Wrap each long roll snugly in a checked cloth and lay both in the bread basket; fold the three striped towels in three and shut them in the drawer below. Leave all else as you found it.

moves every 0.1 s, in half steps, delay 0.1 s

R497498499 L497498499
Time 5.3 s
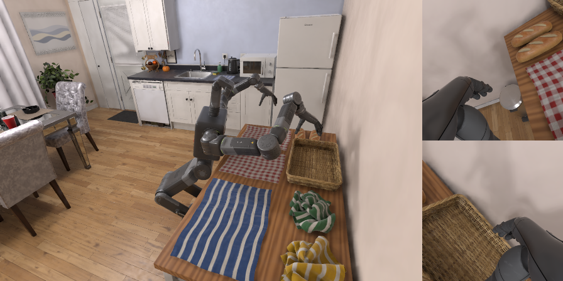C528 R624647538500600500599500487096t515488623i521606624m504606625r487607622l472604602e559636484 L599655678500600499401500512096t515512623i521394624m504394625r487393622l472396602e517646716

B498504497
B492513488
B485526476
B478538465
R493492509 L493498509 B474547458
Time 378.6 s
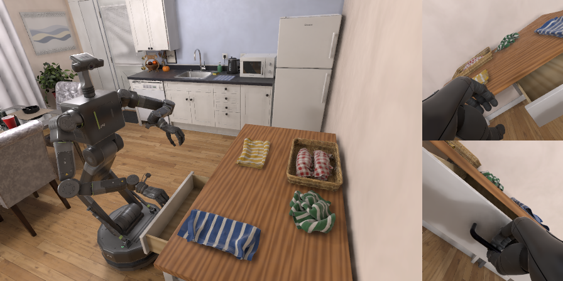C528 R420725492546587480581450469000t516551621i518562624m504561625r488565621l472563608e305679479 L436670564528594479413534536032t515476624i521430626m504430625r488429621l473428610e407643661

R452496516e465500500
R462496512
R473496509
hold
hold
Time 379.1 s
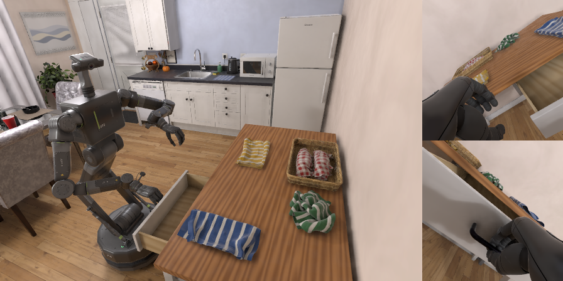C528 R413725495546587480581450469000t516550621i520562624m504561625r488565621l473563609e300679479 L436669564528594479413534536032t515476624i521430626m504430625r488429621l473428609e407643661

hold
R477496508l499496500
R466496512
R456496514
R456496514
R458496514l500495499
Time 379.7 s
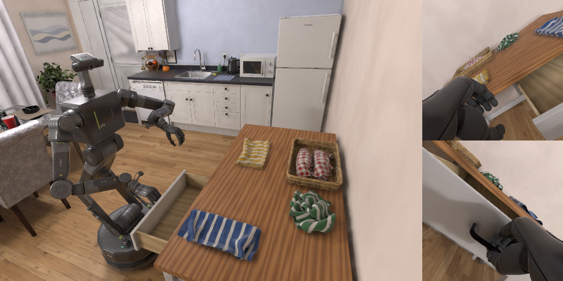C528 R408725497546587480581450469000t516550621i520562624m504561625r488565621l472563609e295679479 L436670564528594479413534536032t515476624i521430626m504430625r488429621l473428609e407643661

R461496515
R470496511
hold
hold
hold
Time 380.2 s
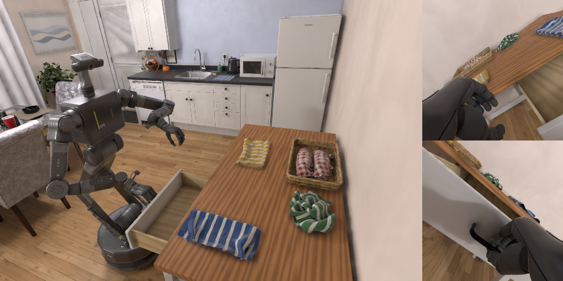C528 R403725499546587480581450469000t516550621i520561624m504561624r488565621l472563609e292679479 L436670564528594479413534536032t515476624i521430626m504430625r488429621l473428609e407643661

R478496505
R469496509
R462496512t502524486e475496498
R462496512e475496498
R460496513e473496498
R462496514e474496500
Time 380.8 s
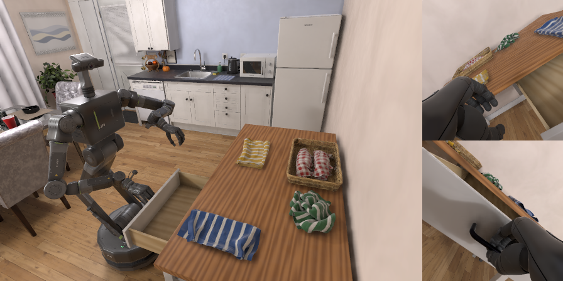C528 R398725501546587480581450469000t516550621i520562624m504561624r488565621l472563609e288678479 L436670564528594479413534536032t515476624i521430626m504430625r488429621l473428609e407643661

R472496510
hold
hold
hold
R478496505
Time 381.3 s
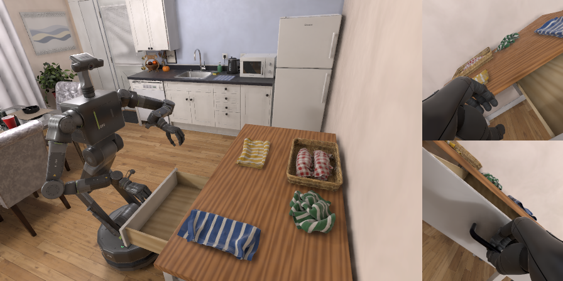C528 R395725502546587480581450469000t516550621i520561624m504561624r488565621l472563609e286678479 L436669564528594479413534536032t515476624i521430626m504430625r488429621l473428609e407643661

R467496510
R460498513
R460498513
R469498509
R480498504504502498500
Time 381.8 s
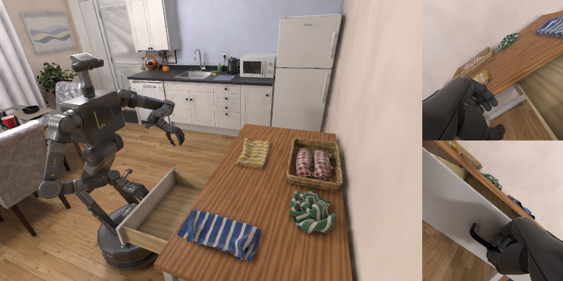C528 R390725505546587480581450469000t516550621i520561624m504561624r488565621l472563609e282677480 L435669564528594479413534536032t515476624i521430626m504430625r488429621l473428609e407643661

hold
hold
R478498505
R467496510
R460498513
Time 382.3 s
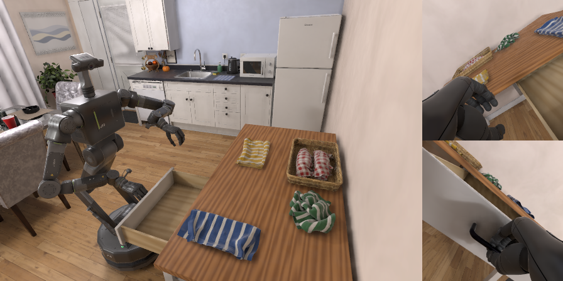C528 R388725505546587480581450469000t516550621i520561624m504561624r488565621l472563609e280677480 L436670564528594479413534536032t515476624i521430626m504430625r488429621l473428609e407643661

R460498513
R469498509
hold
Rt501524487m500491496r500494498l499495499
hold
